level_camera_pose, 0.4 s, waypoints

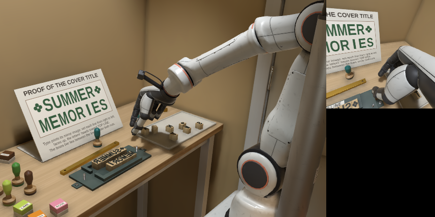R -75 492 1058, -42 91 -5, -18 -3 98, 19, tips 21 38 176, 22 96 178, 9 62 105, -14 57 93, -31 56 85. Base. Camera 571, 2 37 93, 100 -5 0
R481623514458591495482497598019t500500500i500500500m500500500r500500500l500500500 B500500500

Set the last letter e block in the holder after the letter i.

R486623523463590477439495579019l500500499
